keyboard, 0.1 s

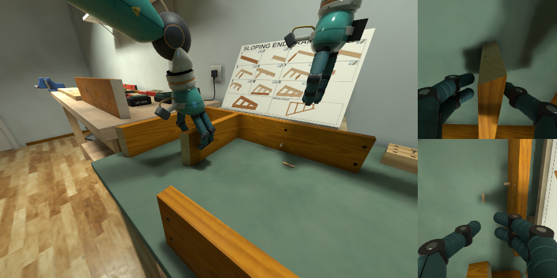R 235 46 331, 0 100 0, 65 0 76, 17, tips 0 -18 146, 12 17 147, -12 17 146. L -34 167 354, 15 97 19, -76 -2 65, 36, tips 0 27 145, 12 -25 146, -12 -26 147. Base. Head 0 25. Camera 235, 0 42 91, 100 0 0

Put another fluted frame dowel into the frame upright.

R> x1 L> a2 r10 s2
